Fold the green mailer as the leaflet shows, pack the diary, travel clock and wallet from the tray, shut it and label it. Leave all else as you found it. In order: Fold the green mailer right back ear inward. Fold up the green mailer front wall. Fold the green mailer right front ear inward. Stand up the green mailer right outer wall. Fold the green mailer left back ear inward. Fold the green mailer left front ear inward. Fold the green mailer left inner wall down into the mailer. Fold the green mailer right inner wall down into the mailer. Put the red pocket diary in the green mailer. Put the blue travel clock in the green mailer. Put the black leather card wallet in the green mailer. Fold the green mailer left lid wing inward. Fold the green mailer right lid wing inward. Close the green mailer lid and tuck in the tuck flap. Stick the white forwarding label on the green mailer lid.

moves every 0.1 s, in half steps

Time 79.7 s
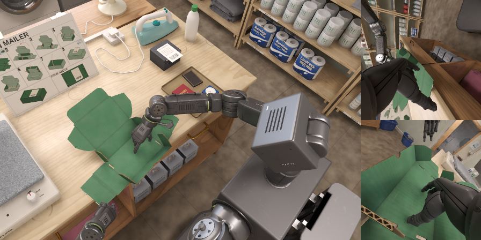C556 R481768396500600501431501428047t513500604i513583605m505536562r492534556l482533550e569718418 L451756321456579544424493436060t513510603i513411604m505463562r492466556l482467550e475681231

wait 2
Ri500498501
hold
Ri500497501
Ri500497500
hold
Rt502502501i500496500
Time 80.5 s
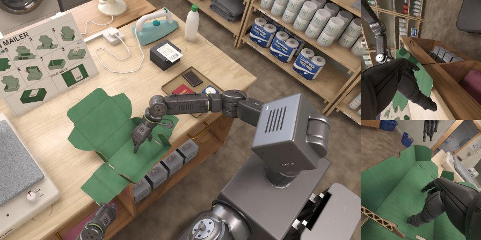C556 R481768396500600501431500427047t513499604i513582605m505536562r492534556l482533550e569718418 L451756321456579544424493436060t513510603i513411604m505463562r492466556l482467550e475681231

hold
hold
Ri500496501
hold
Ri500495501
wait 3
Rt503502500i501494501
Ri501494502 L500520502
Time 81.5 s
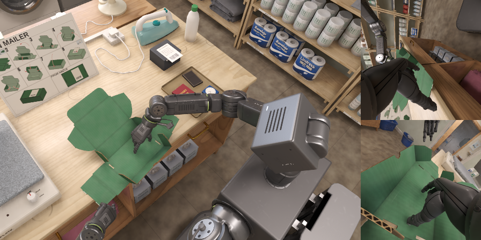C556 R481768396500600501431500427048t513499604i513582605m505536562r492534556l482533550e569718418 L451756321456579544424493436060t513510603i513411604m505463562r492466556l482467550e475681231

L496564503498500502500
Ri500493502 L489598505498502504500
L483610508496502503500
L476592515
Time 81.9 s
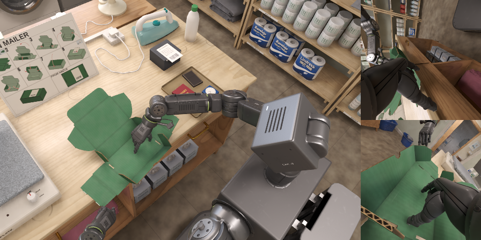C556 R481768396499600500431500427047t513499604i513581606m505536562r492534556l482533550e569718418 L449770322456579543423492437060t513510603i513411604m505463562r492466556l482467550e472687235

Rt502502501i500493501 L467560524
L462526531
Ri500493500 L461500533500498500500
Ri501493500 L470474530504498497500
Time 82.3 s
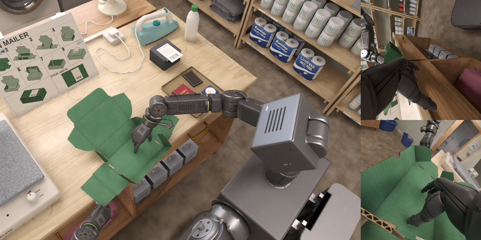C556 R481768396499600500431500427048t513498605i512581605m505536562r492534556l482533550e569718418 L443775326456579543423491437060t513510603i513411604m505463562r492466556l482467550e469694240

L483446522511498491500
L496428516518496482500
L506422515522494473500
L510430519521494464500i499500500e501482492
